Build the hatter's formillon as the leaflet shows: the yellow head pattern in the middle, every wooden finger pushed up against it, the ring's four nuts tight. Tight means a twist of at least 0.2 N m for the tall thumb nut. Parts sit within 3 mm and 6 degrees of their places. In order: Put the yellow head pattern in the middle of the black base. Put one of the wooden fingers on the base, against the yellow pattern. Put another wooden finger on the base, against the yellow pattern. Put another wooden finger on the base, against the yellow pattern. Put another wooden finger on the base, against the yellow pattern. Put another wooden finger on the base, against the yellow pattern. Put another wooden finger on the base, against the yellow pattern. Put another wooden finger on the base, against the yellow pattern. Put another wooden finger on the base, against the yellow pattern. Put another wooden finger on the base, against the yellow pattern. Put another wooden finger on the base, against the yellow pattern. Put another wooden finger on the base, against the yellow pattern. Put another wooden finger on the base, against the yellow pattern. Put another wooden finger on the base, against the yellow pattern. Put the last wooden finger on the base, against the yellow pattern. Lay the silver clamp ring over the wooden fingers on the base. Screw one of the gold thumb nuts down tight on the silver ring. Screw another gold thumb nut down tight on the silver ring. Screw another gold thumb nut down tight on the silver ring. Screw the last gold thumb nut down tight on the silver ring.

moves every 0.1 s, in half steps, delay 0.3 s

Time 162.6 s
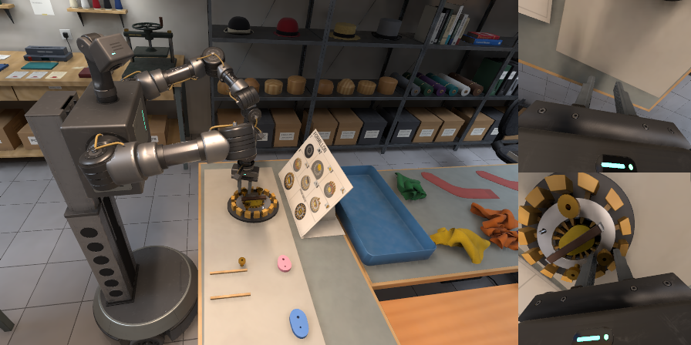C538 R499709485500600500400500491032e493610432 L502696541500600500407500463035e458599575

R500500500500380500500
R500500500500380500500e493484510
R500500500500380500500
R498500501500380500500e500498500
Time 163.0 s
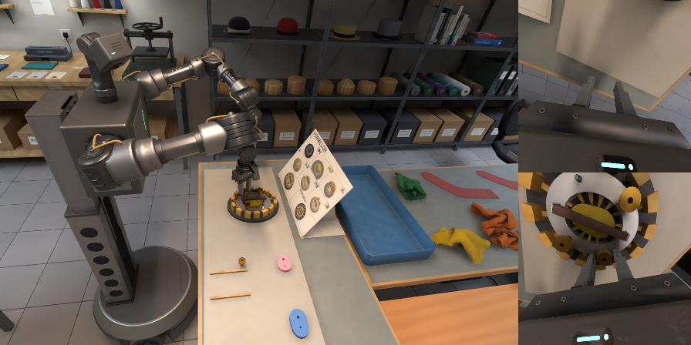C538 R499709485500600499446500416032e491603435 L502696541500600500407500463035e458599575

R499500498500380500500e504506494
R499500498500382500500
R500500500500380500500e501502497
R500498500500378500500
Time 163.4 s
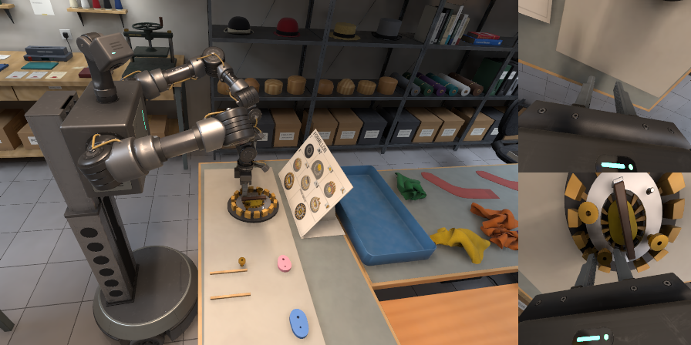C538 R499709485500600499532499405032e491603435 L502696541500600500407500463035e458599575

R500500500501380502500e501500497
R500498500500378500500e503506497
R500500500500380500500
R500500500500380500500e500500500
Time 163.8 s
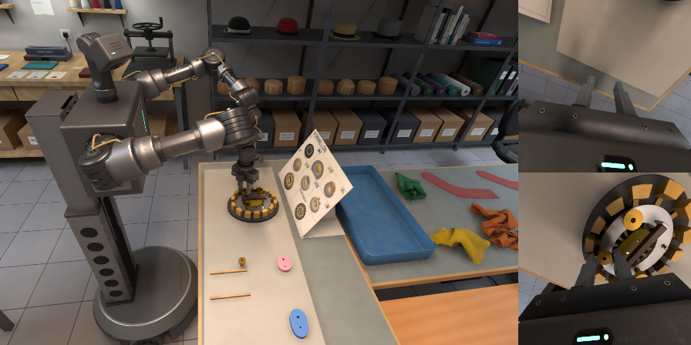C538 R499709485500600500594500466032e490602435 L502696541500600500407500463035e458599575

R500500500500380500500e501500497
R500500500500380500500e500500500
R500498500500396500487
R500500500500480500500
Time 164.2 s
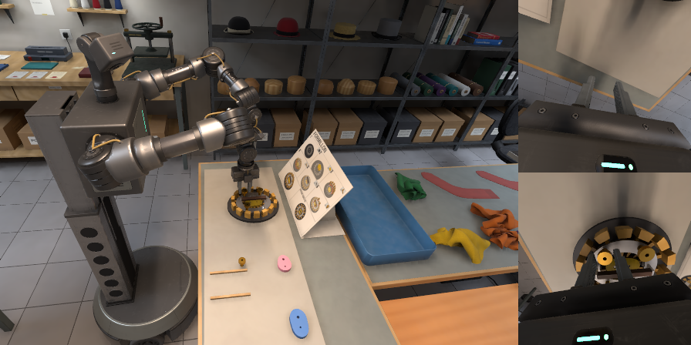C538 R499709485500600500586500552032e491602435 L502696541500600500407500463035e458599575

R498500501500570500500
R499500498500612500500
R499500498500620500500
R499500498500622500492
